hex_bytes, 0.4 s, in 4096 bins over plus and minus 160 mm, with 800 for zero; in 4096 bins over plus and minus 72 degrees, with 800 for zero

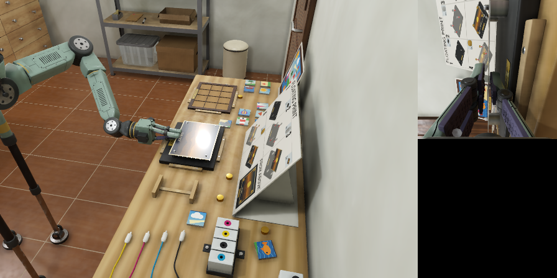R -116 719 925, 98 0 -20, 0 100 0, 8. Base. Camera 757, 1 62 78, 100 -1 0

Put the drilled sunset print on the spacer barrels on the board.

8017F57D37F87FF7FFECC800800800
